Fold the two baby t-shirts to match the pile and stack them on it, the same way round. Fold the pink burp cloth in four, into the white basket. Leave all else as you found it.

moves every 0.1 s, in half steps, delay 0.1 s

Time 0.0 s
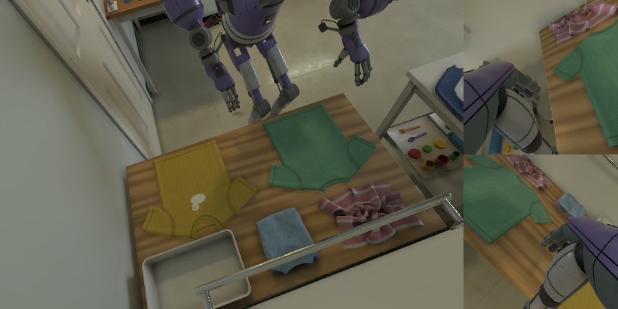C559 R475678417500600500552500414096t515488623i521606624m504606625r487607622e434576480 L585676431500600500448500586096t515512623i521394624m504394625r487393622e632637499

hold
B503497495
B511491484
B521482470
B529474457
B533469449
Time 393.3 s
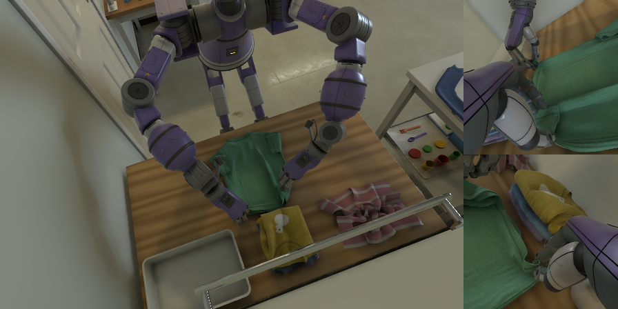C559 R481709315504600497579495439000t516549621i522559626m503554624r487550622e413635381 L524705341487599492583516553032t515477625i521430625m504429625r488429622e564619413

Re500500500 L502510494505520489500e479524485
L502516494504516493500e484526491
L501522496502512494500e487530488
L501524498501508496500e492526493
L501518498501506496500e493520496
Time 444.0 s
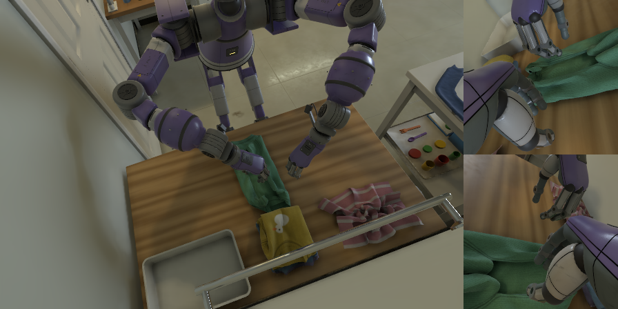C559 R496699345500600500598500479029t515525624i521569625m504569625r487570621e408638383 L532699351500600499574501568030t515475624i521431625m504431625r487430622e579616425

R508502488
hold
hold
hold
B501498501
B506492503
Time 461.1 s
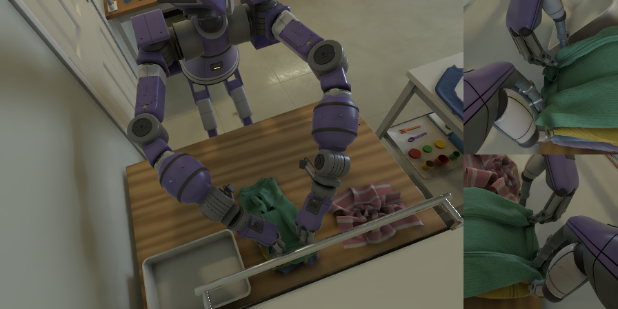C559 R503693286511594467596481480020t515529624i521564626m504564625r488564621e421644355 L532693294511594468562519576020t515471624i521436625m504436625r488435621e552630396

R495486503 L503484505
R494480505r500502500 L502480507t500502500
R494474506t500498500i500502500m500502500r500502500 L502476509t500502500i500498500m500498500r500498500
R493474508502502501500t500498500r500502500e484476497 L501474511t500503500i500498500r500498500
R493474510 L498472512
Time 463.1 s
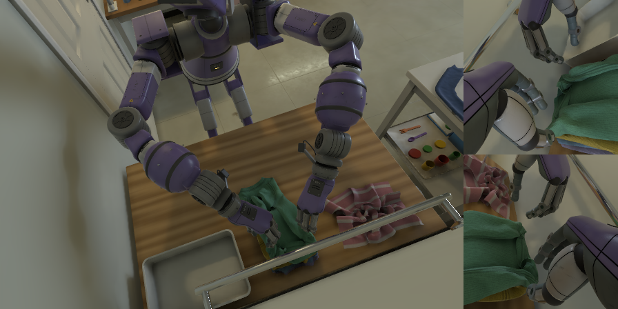C559 R499681291512594469594479474031t515524624i521570626m504570625r488570621e411636355 L531681301506593464555527579031t514476624i521430625m504430625r488430621e558615403

R490498514506508494500i500501500m500501500r500502500 L496496520489486522500i500498500m500498500r500498500
R487500517509510492500r500501500 L493498523491484522500i500499500
R487498521509510492500t500498500i500502500m500502500r500502500 L491500529494484521500t501502500i500498500m500498500r500498500
R483500528509510490500r500501500e462490509 L486502538496482522500i500499500
R480502538511512491500r500501500 L482504545495478524500i500499500m500499500e502470515
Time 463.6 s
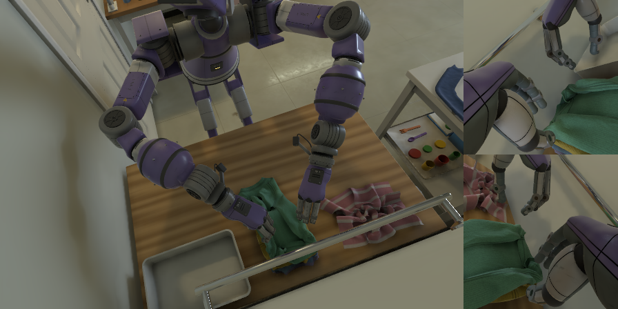C559 R496681296516595473590475465035t514522624i521572626m504572625r488573621e405635356 L529680307494590456537543582035t515478624i521428625m504428625r488427621e562611408

R478504546511512491500r500501500 L476506551496478520500t500501500i500499500e505474518
R480504546511512493500t501499501i500501500m500501500 L476508551498478512500t500501500m500499500r500499500e502480513
R482508547512510495500r500501500 L474510551503480505500e494476506
R484514545511508499500t500498500i500502500m500502500r500501500 L473516548508482500500t500501500i500499500e487478500
R484520547512508502500r500501500 L470520550515484498500e482478497
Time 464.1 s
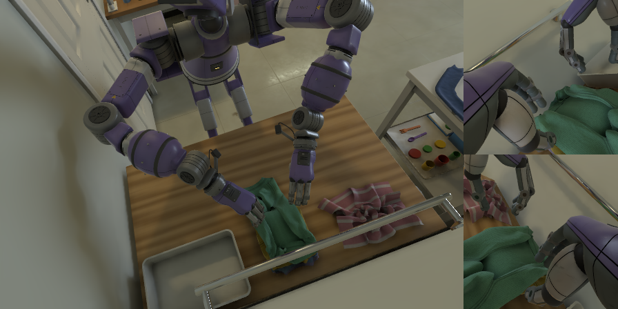C559 R491682308520596481584473453039t515520625i521574626m504574626r488574622e394634359 L523682320492588453514548587038t515479624i521427625m504426625r488426621e562604411

R486524548513508504500r500501500 L468524549520486498500t500501500e477478493
R486528546514508508500r500501500 L469526547522488496500e478482491
R487532544514508510500t500499500i500501500m500501500r500501500 L470530545524490497500e480490490
R489532543510506509500 L470530543526492497500e485498489
R490532541507506511500r500501500 L471530541525492499500e489506488
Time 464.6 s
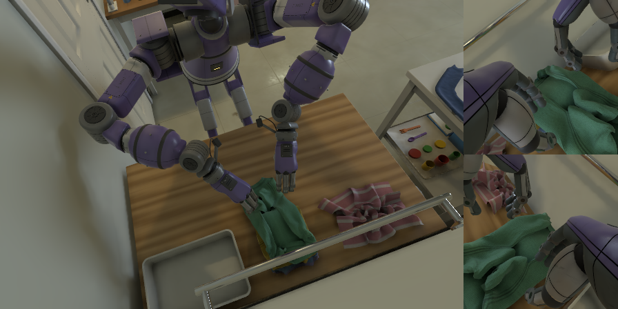C559 R487689320513599491581484444042t515518624i521575626m504575626r488576622e390635361 L515689334498595470504530595039t515480624i521426625m504426625r488426621e557600410

R490536541509506511500 L471534539525492499500e492514485
R493536538509506511500r500501500 L473536536525494499500e493518483
R495534530509504511500 L474534530525496499500e491520483
R496532526507502511500 L477532527523496501500e492518485
R496528520506502508500 L483526520516498501500e493516488
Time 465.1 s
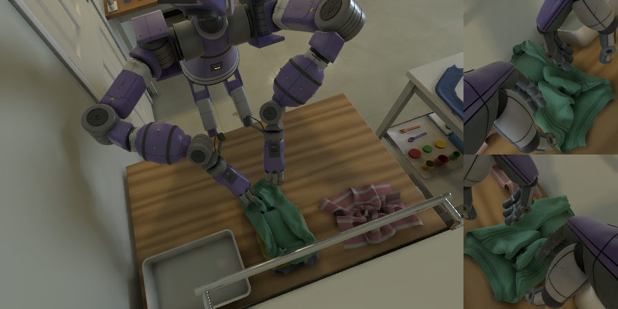C559 R484699331502600498580497439043t515518624i521576626m504576626r488577622e390637361 L507699345500600495498505600039t515480624i521426625m504426625r488426621e555604405

R498518514503502505500 L490516512511500499500e496510493
L494510506506500500500e499508496
R499502502502500501500
hold
hold
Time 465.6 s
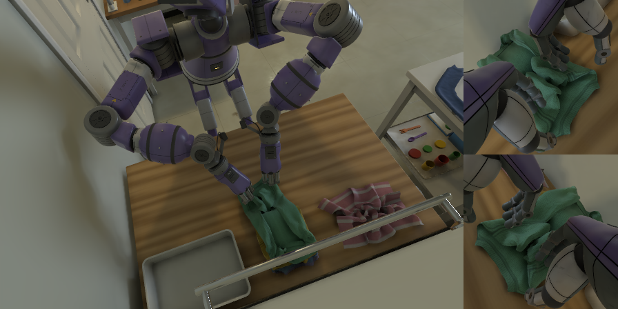C559 R483702333500600500579500439043t515518624i521576626m504576626r488577622e391638360 L506702347500600500498500600039t515480624i521426625m504426625r488426621e554606404

R500502500r500499500 L500502500t500499500i500501500m500501500
R498506499t500501500i500498500m500499500r500498500 L502506501t500498500i500502500m500502500r500502500e510514501
R498512499 L502512501502500501500t500494499i500503499e515524500
R496514499t500502500m500498500r500498500 L504516501t500498500i500502500m500502500e515526500
R496516499t501505499i500497499 L502518499t500496500i500502500r500502500e509528497
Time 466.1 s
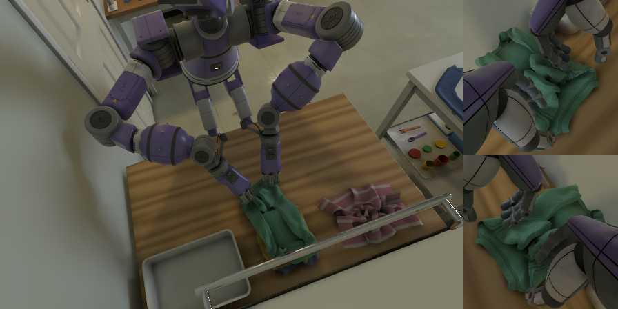C559 R483704333500600500579500439040t515519624i521574626m504575626r488575622e391639360 L506704347499600500498500600033t515476624i521429625m504428625r488428621e557610404

R496520499t500501500i500499500 L502520499t501491498i500506499m500504499r500501500e509530497
R498522499 L502520499t500499500i500501500m500501500e507532496
R500522500 L500520500t500503500e511530499
R501518498 L500518500t499506501i500497501m500498500e509530498
R500516500 L500518500m500499500e507530498
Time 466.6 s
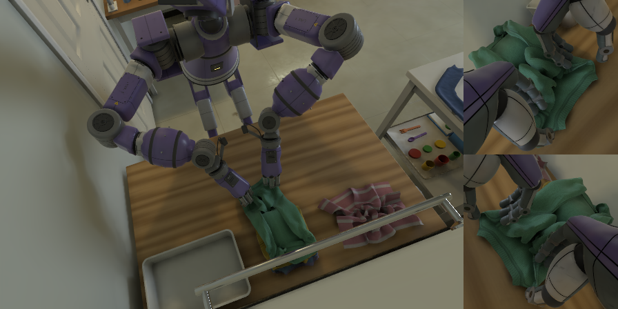C559 R482709332500600500579500439038t515520624i521573626m504574626r488574622e391641361 L506709347499600500498500600030t515475624i521430625m504430625r488429621e559616403

R501512498 L501512498e508524500
R500510500 L500510500e506522500
Le502510501
hold
L502502501501500498500
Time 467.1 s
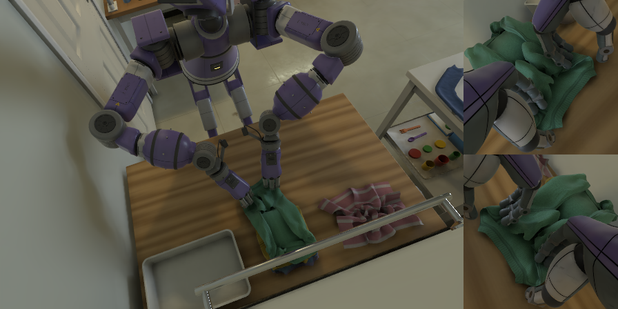C559 R482711332500600500579500439038t515520624i521573626m504574626r488574622e392643361 L506711346499600500498500600033t515477624i521429625m504429625r488429621e561621404

hold
L500500500
R500502500
R500506500 L500504500
R500508500 L500508500
R500508500 L500508500
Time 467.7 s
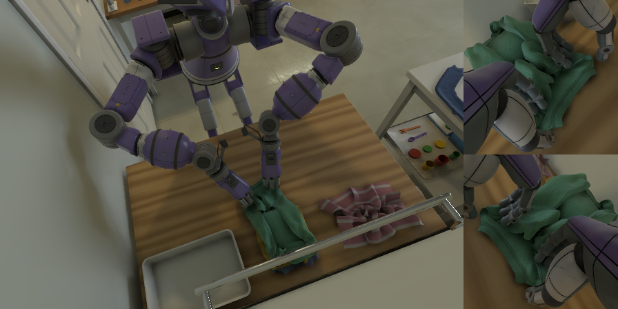C559 R482712332500600500579500439038t515520624i521573626m504574626r488574622e392643361 L506712346500600501498499600033t515477624i521429625m504429625r488429621e560622403

R500508500 L500508500
R500508500i500499500m500499500 L500508500i500501500
R500508500t500502500i500497500r500495500 L500508500t500498500i500502500r500505500
R501508498500498500500t501508499i500494499m500497500r500493500 L500508500t501492499i500505499m500502500r500506500
R501506498t500501500i500498500m501500500r500497500 L500508500t500499500i500501500m500499500r500503500
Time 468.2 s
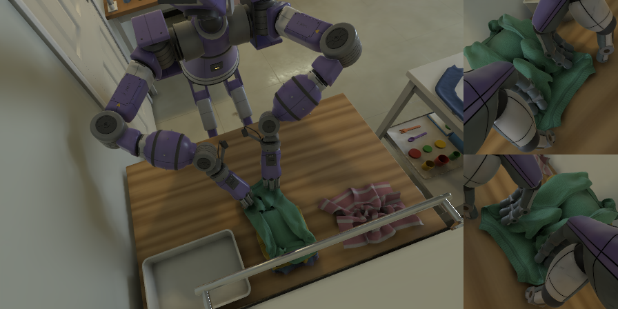C559 R483713332500600500579500439037t515520624i521572626m504573625r488573621e392644361 L506713346500600500498500600032t515477624i521430625m504430625r488429621e560623403

R501506498t501510498i499494498m501497499r500496500 L500508500t501491498i500506499m500502500r500504500
R501506498t499500500i500499500m500498500r500501500 Lt499501501i500501501m500501501r500499500
R502506499t500505499i500497499m500499500r500497500 L500506500t500496500i500502500m500500501r500502500
Rt501512497i500493499m500497500 L500506500t501488497i499507498m500503499r500502500
R501506498t502525492i499486496m500494499r500497500 L500508500t500501500i500501500m500500501r500501500
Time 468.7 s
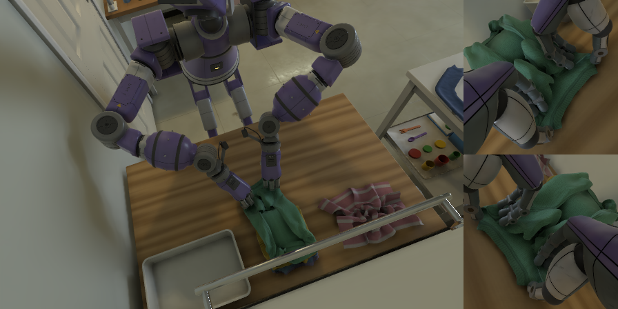C559 R483713332501600499580499439026t515527623i521567625m504569624r488568621e392644360 L506713346500600500498500600023t515471624i521434625m504433625r488434621e560623403

R501508498t503527489i499484495m500492498r500497500 L500508500t500496499i500504499m500501500r500503500
Rt502520491i499486495m500492498r500496500 L500506500t499505502i500499501m500500501r500501500
R500506500t502513495m500493499r500496500 L501506498t499501501i500501501m500503501r500502500
R501506498i500488496r500497500 Li500501501
R501506496t502513495i500487496m500495500r500497500 L501508498t500499501i500501501m500503501r500502500
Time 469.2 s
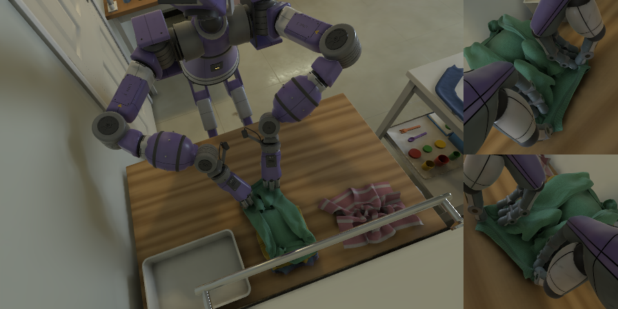C559 R484713331500600500580499440000t516547618i520557623m504560622r488561621e393644360 L506713345500600500498500600016t515468624i521439625m504437624r488437621e560623403

R501508498t502512495i500487496r500496500 Lt501495499i500501500m501500500r500504500
R501508498t502513494i500487496m500496500r500496500 Lt502482494i500508497m500504499r500504500
R501508498t502512495r500496500 L500508500t503471487i499515494m500507497r500504500
R501508498t502512495m500496499r500497500 L500508500t503473487i499516494m500508497
R501508498t502511495i499490496 L500506500t503482491
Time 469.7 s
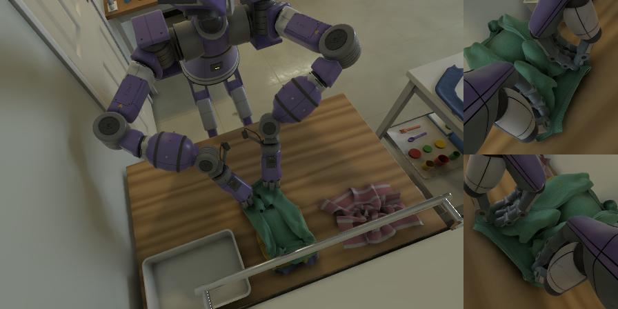C559 R484713331501600499580499440000t516548619i521554623m504556623r488556621e394645360 L506713344500600500498500600000t516454620i521445623m504442623r488442621e560623402

R501508498t503516492i499486495m501495499r500498500 L501506498t502491496i500510497m500501500r500501500
R501508496t503517492 Lt500511506i501500502m500499504r500501500
Rt503518491i499485494m501494498 L501508498t500508505m500499503r500504500
R502508499t503519490i497485493r500498500 L501508498t500505504i500501501m500501502r500504500
Rt503520490m500493497 L501508498t501498501i500502501m500502501r500505500
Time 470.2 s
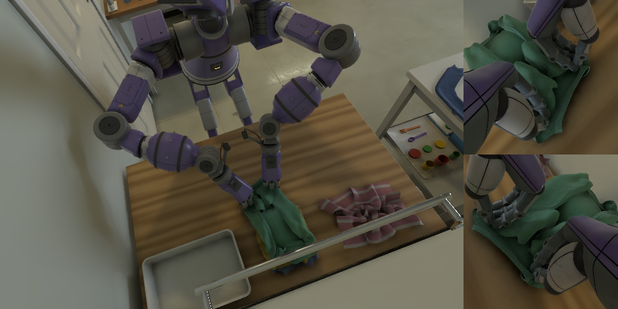C559 R485713330500600499580499439000t516548620i523552624m505556623r488553621e394644360 L506713344500600500498500600000t514459623i521447624m504446624r488444621e560623402

Lt501496501i500502501m500502502r500505500
Ri502482492 Lt501495500i500503500m500503501r500505500
Lt500494500i500504500m500504501r500504500
Rr500499500 Li500504499m500504500
Rt503519490m501492497 Lt501490497i500505499
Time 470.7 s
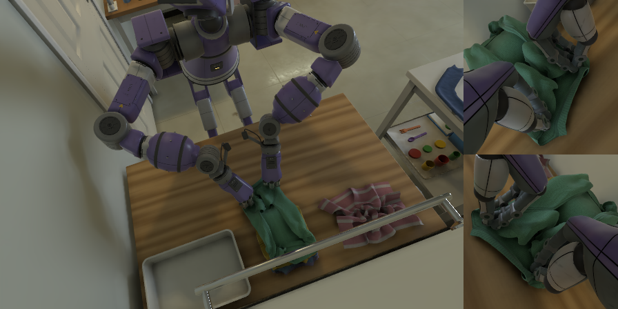C559 R485713330501600499580499440000t516550620i525551624m504556624r488552621e394644360 L506713344500600500498500600000t514459626i521449625m504451625r488452622e559623402

Ri494487494r500499500 Lt503475490i499513495m500505497
Rr500499500 Lt505464483i498520491m501509495
Lt506462481i497521490m501510495
R500508500m500491497r500499500
Rt503519489i495486493 Li497522489
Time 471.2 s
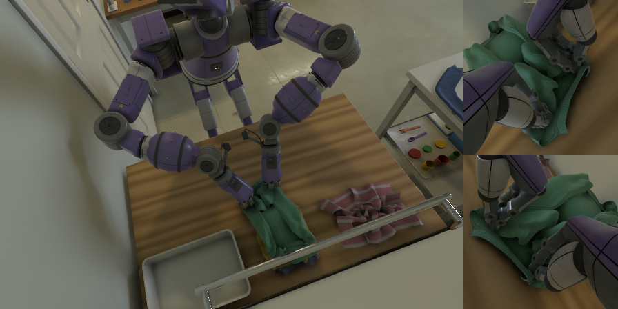C559 R485713330500600499580499439000t516550620i525550624m504556624r488551622e394644360 L506713344500600500498500600000t515455625i521450625m506453624r488453622e559623402

hold
R498506499i496485492 L501506502
R498502499502502501500i501481491 L501502502t505466483i497521490e507508504
R498498499t506520489 L499496502499502502500t503478490i498513494m499504497r500497500e512508508
R498496499i497486494m501491496 L499490502498504501500t502494497i499504498m499500499
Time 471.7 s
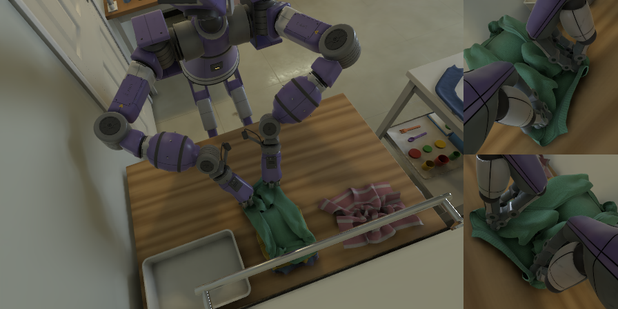C559 R485713330500600500579499439000t513550620i523549624m503556625r488550622e394644360 L506712344500600500498500600000t514453625i522450626m505453625r488453622e560624403

R498492499i499486493r500499500 L501486502496504501500t501510500i500493500m499493500r500490501
R498488499 L501484502496506501500t501505500i498500499m500496501r500497500
R500488500i500484492 L503488505496510501500t500508500i499496500m500492501r500494500
R500490500i501486493m501491496 L504490507494514500500t500504500i499499500m500496501r500498500
R500490500 L505492510492520500500t500509500i500493500m500491500r500492500
